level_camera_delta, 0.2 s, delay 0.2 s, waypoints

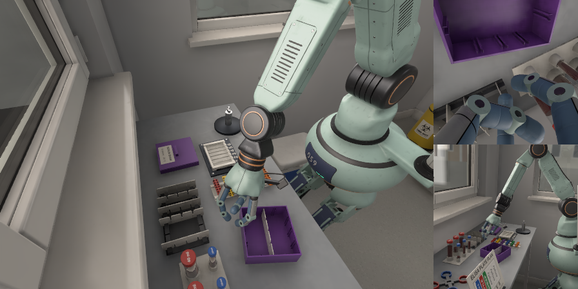R 43 504 263, -20 91 -36, -46 -41 -79, 24, tips 0 29 102, 13 8 146, -14 8 147. Base. Camera 595, 0 69 72, 100 1 0

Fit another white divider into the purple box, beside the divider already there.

R450500515504533506501t500500499i500500500m500500500 B500500500
